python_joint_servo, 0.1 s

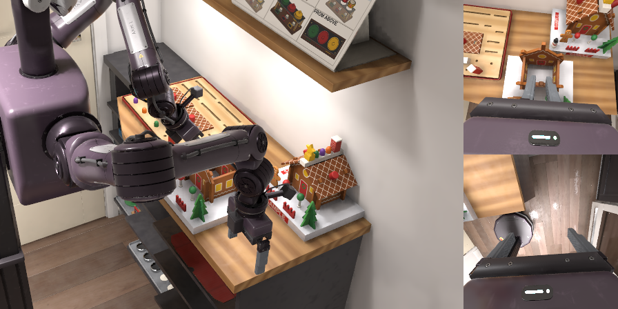R joints -2 121 -4 122 -68 22 126, 363 -401 191, 0 0 -100, 0 -100 0, 110. L joints 126 4 -118 120 -67 -12 27, 455 9 179, 57 4 -82, 7 -100 0, 20. Torso joints 771. Base. Camera -181 -1216 1169, 42 69 -59, 88 -48 6
right.servo_j([-0.029, 2.104, -0.069, 2.137, -1.186, 0.391, 2.204])
right.gripper.move(0.110)
left.servo_j([2.193, 0.077, -2.055, 2.096, -1.176, -0.209, 0.463])
left.gripper.move(0.020)
torso.move(0.771)
base.move(0.000, 0.000, 0.000)

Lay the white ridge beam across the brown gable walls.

right.servo_j([-0.032, 2.105, -0.065, 2.137, -1.186, 0.392, 2.206])
left.servo_j([2.232, 0.181, -2.039, 2.129, -1.189, -0.155, 0.446])
left.gripper.move(0.038)
